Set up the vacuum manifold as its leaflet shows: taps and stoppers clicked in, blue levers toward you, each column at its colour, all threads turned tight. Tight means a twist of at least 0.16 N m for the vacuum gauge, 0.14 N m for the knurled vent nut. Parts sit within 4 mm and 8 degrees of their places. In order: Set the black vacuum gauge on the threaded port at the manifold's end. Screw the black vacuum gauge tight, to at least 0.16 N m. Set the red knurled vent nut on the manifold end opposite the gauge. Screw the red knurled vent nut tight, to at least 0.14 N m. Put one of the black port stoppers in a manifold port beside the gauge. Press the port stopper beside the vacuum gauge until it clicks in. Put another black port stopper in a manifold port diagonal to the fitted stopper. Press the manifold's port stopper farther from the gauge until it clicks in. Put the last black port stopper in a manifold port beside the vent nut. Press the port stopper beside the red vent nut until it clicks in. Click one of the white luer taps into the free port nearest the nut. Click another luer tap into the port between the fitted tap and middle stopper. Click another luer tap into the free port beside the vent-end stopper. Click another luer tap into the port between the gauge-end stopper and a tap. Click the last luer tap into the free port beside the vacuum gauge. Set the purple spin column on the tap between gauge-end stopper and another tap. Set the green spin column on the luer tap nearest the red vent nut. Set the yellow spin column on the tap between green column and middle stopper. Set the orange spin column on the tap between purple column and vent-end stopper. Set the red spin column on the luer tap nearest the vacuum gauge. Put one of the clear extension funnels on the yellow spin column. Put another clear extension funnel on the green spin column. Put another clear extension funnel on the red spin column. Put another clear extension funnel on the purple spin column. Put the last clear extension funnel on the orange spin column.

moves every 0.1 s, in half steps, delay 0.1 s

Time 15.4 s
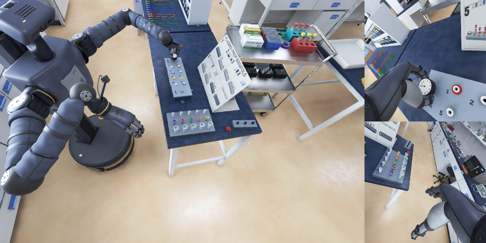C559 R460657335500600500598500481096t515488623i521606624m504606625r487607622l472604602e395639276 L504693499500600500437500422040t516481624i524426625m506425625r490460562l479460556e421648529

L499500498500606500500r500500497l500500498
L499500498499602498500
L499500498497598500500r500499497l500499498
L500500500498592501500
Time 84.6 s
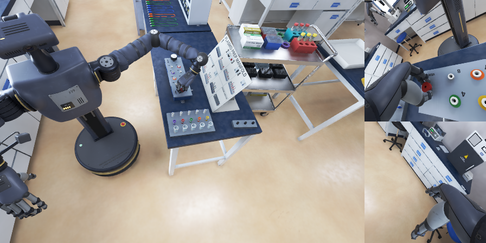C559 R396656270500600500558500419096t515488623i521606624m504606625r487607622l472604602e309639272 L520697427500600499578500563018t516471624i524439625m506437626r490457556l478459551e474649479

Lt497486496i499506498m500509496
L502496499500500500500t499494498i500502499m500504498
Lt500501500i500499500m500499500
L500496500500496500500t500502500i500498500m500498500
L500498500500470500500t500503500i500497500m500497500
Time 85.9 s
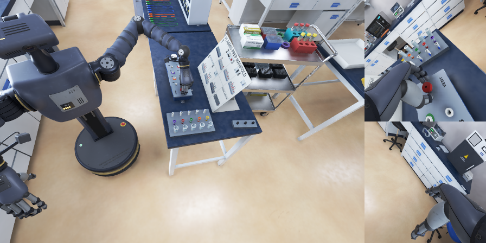C559 R396657270500600500558500419096t515488623i521606624m504606625r487607622l472604602e309639272 L520697427500600501464499593034t515478624i524429625m506429626r490459563l478461557e450638492

L500498500499422498500l500500502
L500500500500432500500r500501501
L499500498500446500500
L499500498500460500500r500500501l501500501
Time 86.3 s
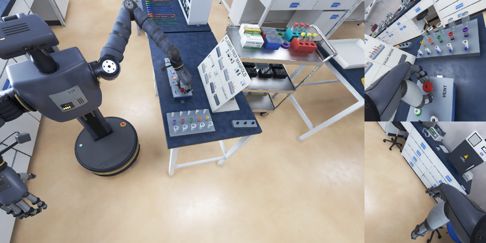C559 R396656270500600500558500419096t515488623i521606624m504606625r487607622l472604602e309639272 L520697427500600501420499560034t515478624i524429625m506429626r490460565l478461559e443617486

L500500500499468498500
L500500500499470498500e519420420
L499500498498470501500e516450445
L498502497500468503500
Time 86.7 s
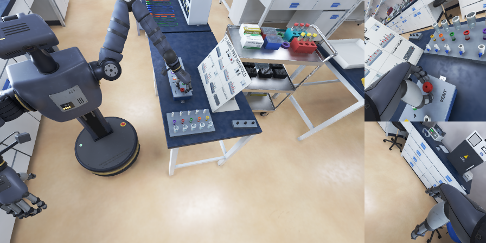C559 R396656269500600500558500419096t515488623i521606624m504606625r487607622l472604602e309639272 L520697427500600501407500537034t515478624i524429625m506429626r490460566l479461560e447596468

L501500502500462500500
L502500503500442500500
L503498500499420498500
L502500499499404498500e551522491
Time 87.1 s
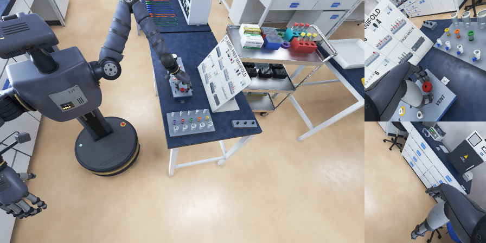C559 R396656270500600500558500419096t515488623i521606624m504606625r487607622l472604602e309639272 L520697427499600500400499504034t515478624i524429625m506429626r490460566l479461560e448601473

L502500499500398500500
L500500500501404502500
L500500500501418502500
L498502501501450502500
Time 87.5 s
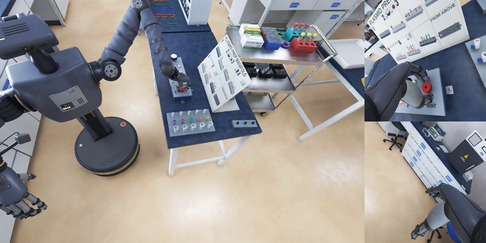C559 R396657269500600500558500419096t515488623i521606624m504606625r487607622l472604602e309639272 L521696427500600500421500439034t515478624i524429625m506429626r490460566l479461560e460605469

L498502501500480500500
L498500501500496500500
hold
Lt500499500i500502500m500504499
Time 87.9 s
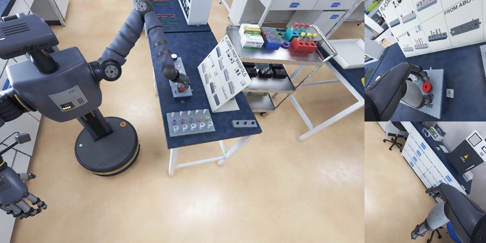C559 R396656270500600500558500419096t515488623i521606624m504606625r487607622l472604602e309639272 L520697427500600500431500427034t515478624i524429625m506429626r490460566l479461560e466606467

Lt500496500i500504500m500506499
L500502500i500504500
Lt500496500i500505500m500505500
Lt500497500i500505500m500504500
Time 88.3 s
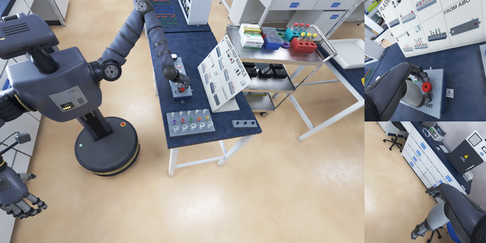C559 R396656270500600500558500419096t515488623i521606624m504606625r487607622l472604602e309639272 L520697427500600500431500427026t515474624i524433625m506434625r490460566l479461560e466607467

Lt500497500i500505500m500499500
Lt500497500i500505500m500499500
Lt500501500i499505500
L500500500500502500500t500494499i499503499m500504499r500500499
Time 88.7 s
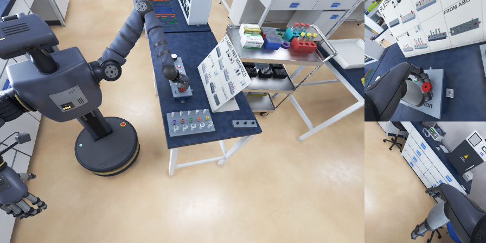C559 R396657269500600500558500419096t515488623i521606624m504606625r487607622l472604602e309639272 L521697427500600500431500427021t515472624i524438626m506434625r490460566l479461560e466607467

L500500500500522500500t501485496i498506497m500508497r500500497l500500498
L499500498500548500500t501482495i498507497m500509497
L500500500500572500500t501485496m500507498r500500497l501500497
L498500501500588500500i499508498m500508498r500500497
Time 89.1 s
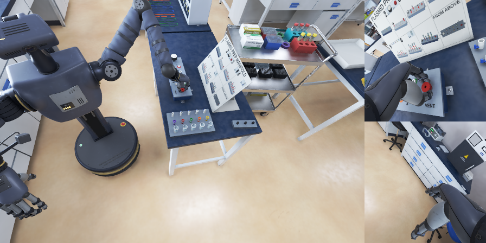C559 R396657269500600500558500419096t515488623i521606624m504606625r487607622l472604602e309639272 L521697427499600500416500446018t516470624i523438625m506436625r490460564l479461558e462606469

L498498501500594500500t500484495l501500498e429502545
L498500501500596500500t500482494i499509497m499509496r500500497l500500498e438506538
L500500500499578498500t500480493i499511496m499510495l500500498
L500500500499556498500t500479493r500500497l500500498
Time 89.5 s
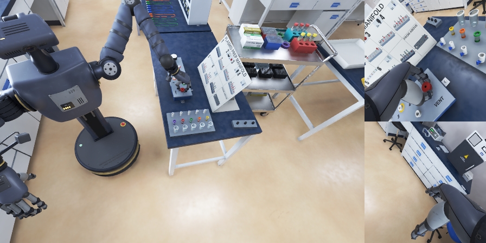C559 R396656270500600500558500419096t515488623i521606624m504606625r487607622l472604602e309639272 L520697427500600501401500511017t517470624i524438625m506437625r491460560l479461555e448605477

L500500500500544500500m500510496l500499498
L500500500500540500500t499481494i498509497m500509497r499499497l500499498e497486490
L501500502500538500500t498486496i498506498m500507498l500499498e490534533
L501500502500544500500
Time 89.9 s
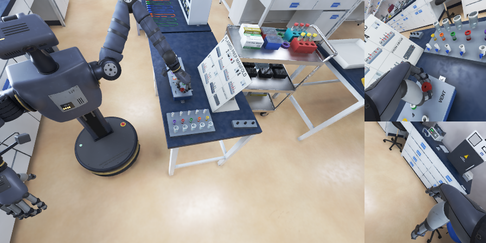C559 R396657269500600500558500419096t515488623i521606624m504606625r487607622l472604602e309639272 L520697427500600501409500542017t516470624i524439625m506437625r490459557l479460552e446601474

L501500502500550500500t499483495i499508498m500508497r500499499l500499499
L501500502500554500500t499481493i499509497m500509496r500498499
L500500500500560500500t499479493i498510497m500510496
L500500500500574500500
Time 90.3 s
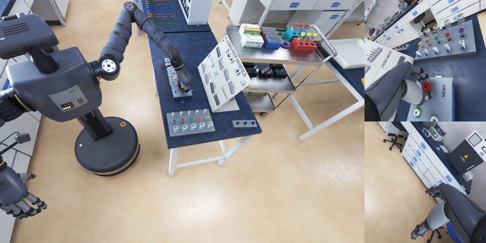C559 R396656270500600500558500419096t515488623i521606624m504606625r487607622l472604602e309639272 L520697427500600500430500572017t516470624i524439625m506437625r490458556l478459551e443620488

L501500502501588502500
L500500500503598500500
L500500500502596499500
L500500500500586500500t494480493i499512496
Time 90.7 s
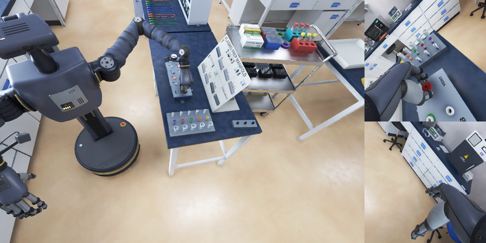C559 R396656270500600500558500419096t515488623i521606624m504606625r487607622l472604602e309639272 L520697427501600500487500599016t521470624i523438625m506439625r490457556l478459551e451640492

L498500501501568502500t491480493m500507497
L497500500501538502500
L498500501500514500500t488480492
L500500500
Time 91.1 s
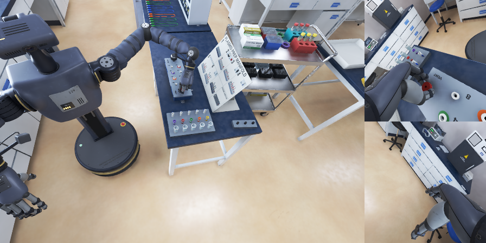C559 R396656270500600500558500419096t515488623i521606624m504606625r487607622l472604602e309639272 L520697427500600500526500597015t522469624i524439625m505439625r490457556l478459551e461646488

hold
L502500499500504500500t487482493i498510497
L500500500500514500500
L500500500502524499500
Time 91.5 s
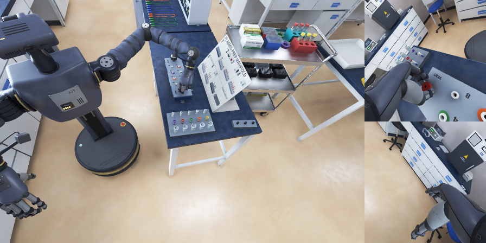C559 R396656270500600500558500419096t515488623i521606624m504606625r487607622l472604602e309639272 L520697427500600499530501596015t522468624i524439625m505438625r490457556l478459551e462646487

L502500499502528499500
L502500499500528500500
L502500499500518500500
hold
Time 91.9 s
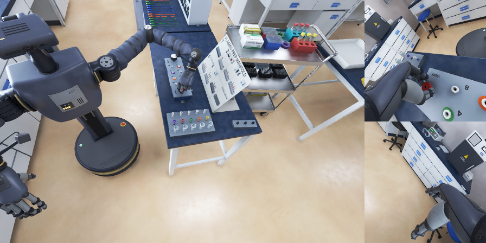C559 R396656270500600500558500419096t515488623i521606624m504606625r487607622l472604602e309639272 L520697427500600499544500590014t524468623i524439625m505438625r490457556l478459551e465647485

hold
L500498500t490488496i499506498m501506498
Lt496496499i500502499m500502499
Lt500501500i500499500m500499500
L500496500t499502500i500498500m500497500
L500486500t498504500i500497500m500496500
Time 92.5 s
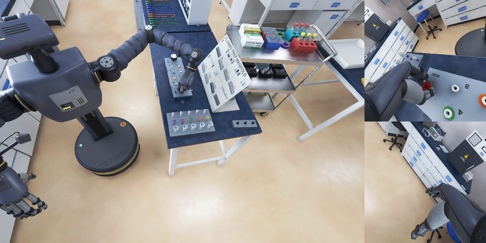C559 R396657269500600500558500419096t515488623i521606624m504606625r487607622l472604602e309639272 L520697427501600500545500589015t526468623i525438625m504438625r490457556l478459551e466647485

L500476500t497505500i500495500m500496500
L500458500t493511501i499489500m501490500r500503503l501502503
L500446500t493509501i499491500m501492501r500502506l501502506
L500458500t493506501r500501505l500501504
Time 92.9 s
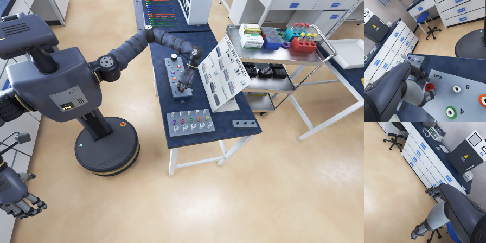C559 R396656270500600500558500419096t515488623i521606624m504606625r487607622l472604602e309639272 L520692427501600500546500589028t523475624i525432626m504432625r490458557l478459552e466646485

L500476500m501498500r500500503l500500502
L500490500r500500502l500500502
Lt499500500r500500502
Lr500500502
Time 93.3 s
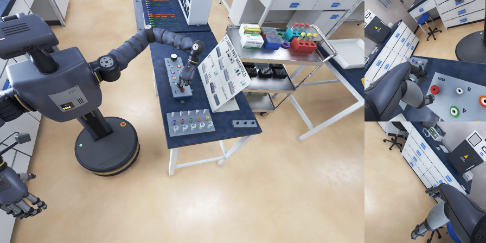C559 R396657270500600500558500419096t515488623i521606624m504606625r487607622l472604602e309639272 L520685427501600500546500589040t516481625i524426626m506426625r490460562l478461557e467646484

Lr500500502l500500502
Lt499500500r500500502
Lr500500502 B505500502
Ll501500501 B515500506
B526500511
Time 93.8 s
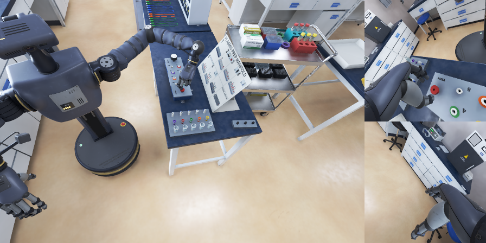C559 R396656269500600500559500419096t515488623i521606624m504606625r487607622l472604602e309639271 L520685427501600500546500589040t515481625i524426626m506426625r490459565l478461559e467646484

B536500515
B545501519
B553501523
B560501524
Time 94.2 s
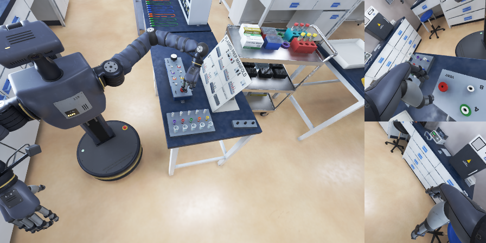C559 R410656259500600500562500422096t515488623i521606624m504606625r487607622l472604602e323639257 L528685422501600500542500591040t515481625i524426626m506426625r490460566l479461560e472646477

L502502499 B564501526
R503502498 B567502529
B568502530
L500500503 B568502527
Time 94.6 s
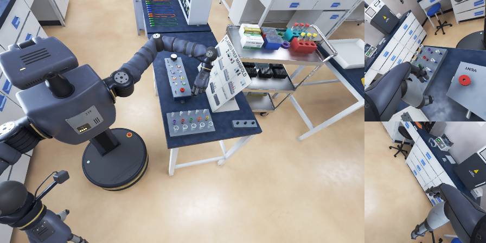C559 R442657239500600500569500428096t515488623i521606624m504606625r487607622l472604602e360639227 L544685413501600500533500594040t515481625i524426626m506426625r490460566l479461560e484646460

B565502526
B561501525
B556501523
B549501520
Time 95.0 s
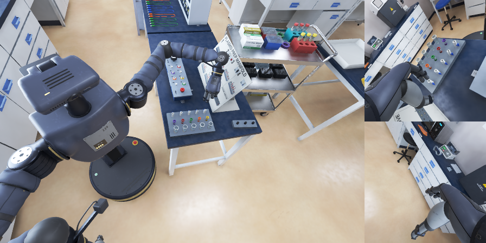C559 R468657226500600500574500433096t515488623i521606624m504606625r487607622l472604602e382639210 L557685406501600500527500596040t515481625i524426626m506426625r490460566l479461560e493646451

B540501518
R497498502 L498500501 B530501512
B520500508
B509500503
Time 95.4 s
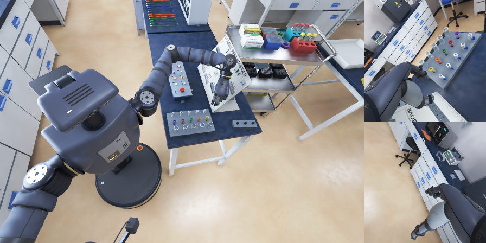C559 R489657217500600500577500437096t515488623i521606624m504606625r487607622l472604602e403639197 L568686402500600500521500598040t515481625i524426626m506426625r490460566l479461560e501646443

B502500507
B499500518
L498498504 B499500534
R504500502 B500500548
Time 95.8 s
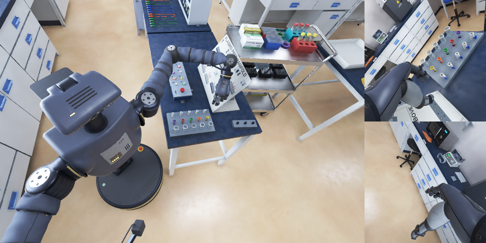C559 R492656217500600500579500438096t515488623i521606624m504606625r487607622l472604602e408639195 L567685404501600500519500598040t515481625i524426626m506426625r490460566l479461560e500646444

L500500503 B500500559
B500500567
B500500572
L498500501 B500500573
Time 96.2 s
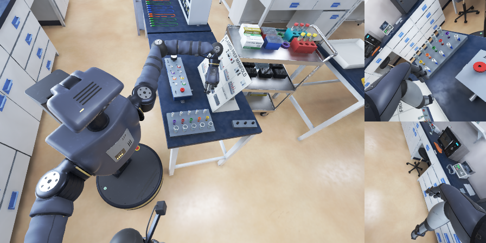C559 R511657230500600500588500452096t515488623i521606624m504606625r487607622l472604602e431639194 L553685426501600500502500600040t515481625i524426626m506426625r490460566l479461560e480646454

R501500502 B500500571
B500500567
B500500559
R499500498 B500500548
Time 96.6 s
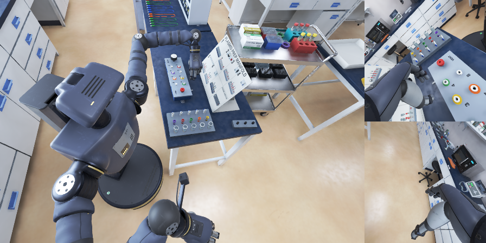C559 R530657250500600500596500472096t515488623i521606624m504606625r487607622l472604602e461639198 L530685451501600500481500598040t515481625i524426626m506426625r490460566l479461560e453646463

R498500497 B500500535
L502498496 B500500520
hold
R499500496 L503500498
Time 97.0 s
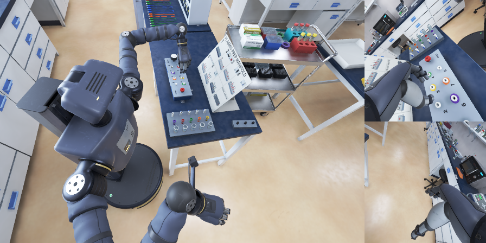C559 R539656262500600500599500483096t515488623i521606624m504606625r487607622l472604602e475639202 L516685462501600500470500595040t515481625i524426625m506426625r490460566l479461560e438646465

hold
L500500500
hold
hold
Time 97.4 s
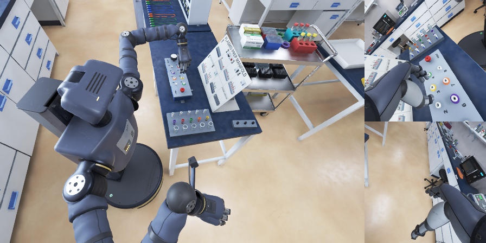C559 R539656262500600500599500483096t515488623i521606624m504606625r487607622l472604602e475639202 L517685461501600500470500596040t515481625i524426626m506426625r490460566l479461560e439646465

hold
L501492492500496500500t500494500i500505500m500505500
L504484479500492500500
L513482455500482500500i500505500m500505500
L522484430500470500500t500496499m500501500
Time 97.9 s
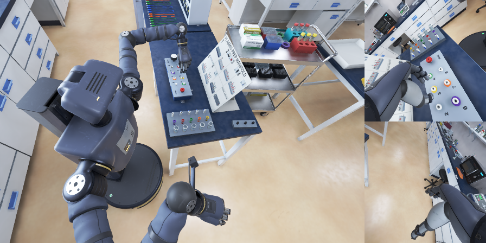C559 R539657262500600500599500483096t515488623i521606624m504606625r487607622l472604602e475639202 L518683458501600500466500594031t515476625i524430626m506430625r490460566l479461560e437646464

L533490412500460500500t501489498i499505499m500505499r500500498l500500498
L541494403500454500500t500499500i500501500m500501500r500501500l500501500
L549500399499450498500t500502500r500500501
L554502400499448498500r500500501l500500501
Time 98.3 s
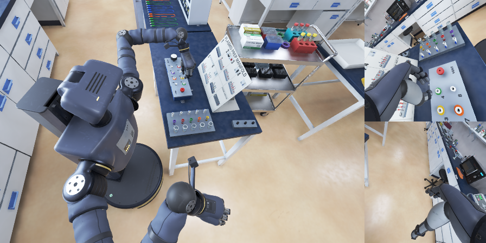C559 R538657262500600500599500483096t515488623i521606624m504606625r487607622l472604602e475639202 L525681439500600501440499580022t515470624i524434625m506433625r490460565l479461559e436643464

L561506402499446498500t500503500i500499500
L566508406500446500500
L569510409500448500500
L574512413500448497500
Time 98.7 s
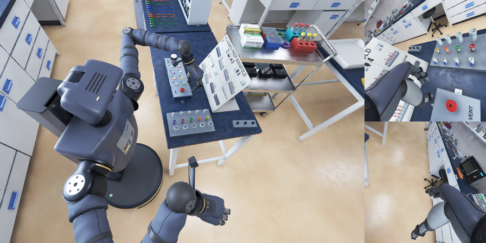C559 R538656262500600500599500483096t515488623i521606624m504606625r487607622l472604602e475639202 L537683421499600501416499554027t515474624i524432625m506432625r490460566l479461560e445640465

L581512418500446497500
L584514422499444498500
L588514427499444498500e670602452
L590516430500444497500e663588427
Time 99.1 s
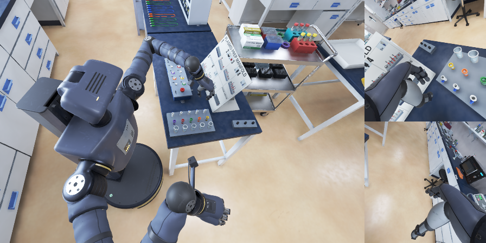C559 R538656262500600500599500483096t515488623i521606624m504606625r487607622l472604602e475639202 L553685404499600501402499519027t515474624i524432625m506432625r490460566l479461560e474654464

L594516435502444499500e648568414
L595520440501446502500
L597520443503448500500
L599524449502448499500
